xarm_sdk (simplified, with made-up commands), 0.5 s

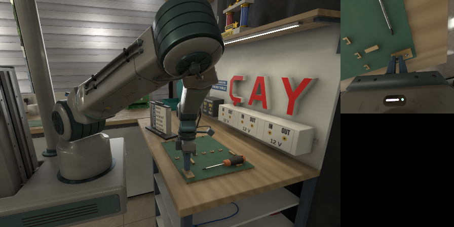R 403 29 917, 0 0 -100, -22 -98 0, 8. Base. Camera 193 -513 1285, 25 93 -25, 96 -27 -2
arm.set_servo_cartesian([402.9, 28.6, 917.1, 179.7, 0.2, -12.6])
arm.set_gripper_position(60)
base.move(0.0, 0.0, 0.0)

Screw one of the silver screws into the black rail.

arm.set_servo_cartesian([405.9, 70.7, 1016.3, 179.8, -0.1, -0.6])
arm.set_gripper_position(2)
base.move(0.2, 0.0, 0.0)
